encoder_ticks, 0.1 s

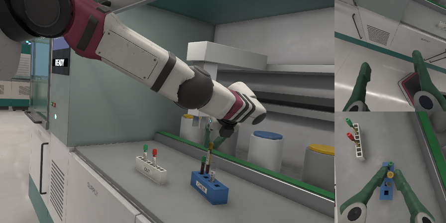R joints 15 62 43 -83 66 113, 472 -531 170, 56 26 -79, 36 -93 -6, 15. L joints 4 62 59 -65 67 -52, 453 453 193, 58 -51 -63, -32 -86 41, 100. Torso joints 862. Camera -369 -489 360, 98 13 -12, 14 -99 9
2216,2759,2541,1109,2797,3331,15,2099,2751,2716,1307,2805,1451,100,862

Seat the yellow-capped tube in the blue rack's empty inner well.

2237,2749,2510,1096,2809,3319,9,2100,2750,2715,1306,2806,1451,100,862
